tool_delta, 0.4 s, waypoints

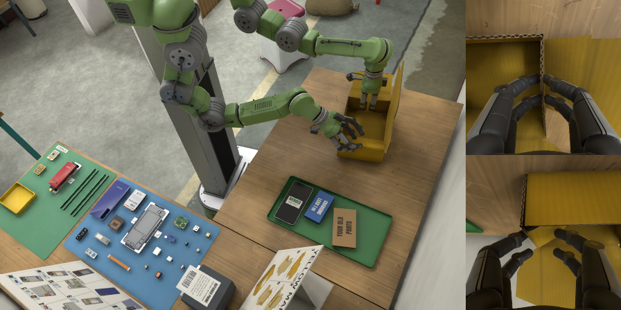R 246 1044 762, 73 64 -24, 32 0 95, 38, tips 19 -29 146, 18 25 146, -18 24 146, -18 -26 146. L 334 1083 958, 1 100 0, 38 0 93, 0, tips 19 4 146, 18 -10 146, -18 -7 142, -18 8 143. Base. Camera 1128, -14 80 58, 98 17 0

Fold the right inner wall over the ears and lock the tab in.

R506503505500500500509t499498500i500507501m500503500r500497500 L500500500500500500501t500492496i500509496m500509496r500490496 B500500500
